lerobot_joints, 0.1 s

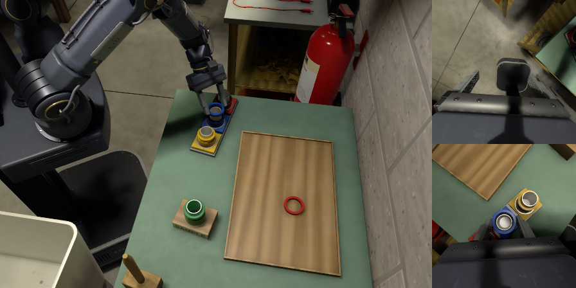R joints -9 51 2 101 -66 58 -35, 478 -222 90, 6 -50 -86, -99 -12 0, 54. L joints -18 21 -5 107 -21 58 26, 416 159 243, 0 0 -100, 0 -100 0, 110. Torso joints 522. Base. Camera 168 -881 870, 25 54 -80, 90 -43 -1
{"right_j1.pos": -9.1, "right_j2.pos": 51.5, "right_j3.pos": 1.5, "right_j4.pos": 101.1, "right_j5.pos": -65.8, "right_j6.pos": 58.4, "right_j7.pos": -35.4, "right_grip.pos": 49, "left_j1.pos": -18.0, "left_j2.pos": 21.0, "left_j3.pos": -4.6, "left_j4.pos": 107.5, "left_j5.pos": -21.1, "left_j6.pos": 58.2, "left_j7.pos": 25.8, "left_grip.pos": 100, "t1.pos": 521.7, "forward.pos": 0.0, "left.pos": 0.0, "turn_left.pos": 0.0}

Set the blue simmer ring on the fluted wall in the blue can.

{"right_j1.pos": -9.0, "right_j2.pos": 53.1, "right_j3.pos": 1.0, "right_j4.pos": 100.9, "right_j5.pos": -66.7, "right_j6.pos": 57.3, "right_j7.pos": -34.1, "right_grip.pos": 47, "left_j1.pos": -18.0, "left_j2.pos": 21.0, "left_j3.pos": -4.6, "left_j4.pos": 107.4, "left_j5.pos": -21.1, "left_j6.pos": 58.2, "left_j7.pos": 25.8, "left_grip.pos": 100, "t1.pos": 521.7, "forward.pos": 0.1, "left.pos": -0.1, "turn_left.pos": 0.0}
